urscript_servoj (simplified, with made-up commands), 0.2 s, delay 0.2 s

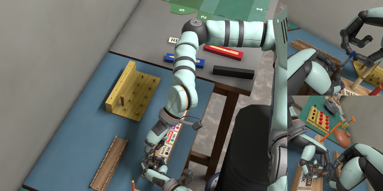R joints 98 18 -72 96 77 -76 74, 437 185 963, 6 5 -100, 61 79 8, 0, tips 16 30 90, 16 46 92, 6 37 56. L joints 6 69 -24 130 2 -12 144, 439 181 915, 24 -94 -23, -97 -25 2, 0, tips 15 -30 90, 15 -48 92, 6 -38 54. Torso joints 205. Base. Camera 319 777 1999, 15 -60 -78, -97 -24 0
right: servoj([1.7161, 0.3182, -1.2507, 1.6841, 1.3489, -1.3216, 1.2917])
right: rq_move(255)
right: set_thumb([0.016, 0.030, 0.090])
right: set_index([0.016, 0.046, 0.092])
right: set_middle([0.006, 0.037, 0.056])
left: servoj([0.1085, 1.1978, -0.4118, 2.2667, 0.0266, -0.2164, 2.5184])
left: rq_move(254)
left: set_thumb([0.015, -0.030, 0.090])
left: set_index([0.015, -0.048, 0.092])
left: set_middle([0.006, -0.038, 0.054])
set_torso([0.205])
set_base([0.000, 0.000, 0.0000])

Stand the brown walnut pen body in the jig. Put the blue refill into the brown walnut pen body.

right: servoj([1.7155, 0.3184, -1.2511, 1.6855, 1.3475, -1.3217, 1.2929])
right: rq_move(241)
right: set_thumb([0.016, 0.027, 0.090])
right: set_index([0.015, 0.051, 0.092])
right: set_middle([0.006, 0.037, 0.058])
left: servoj([0.1068, 1.1973, -0.4112, 2.2694, 0.0265, -0.2189, 2.5187])
left: rq_move(255)
left: set_thumb([0.016, -0.032, 0.089])
left: set_index([0.017, -0.044, 0.090])
set_base([0.000, 0.000, 0.0002])
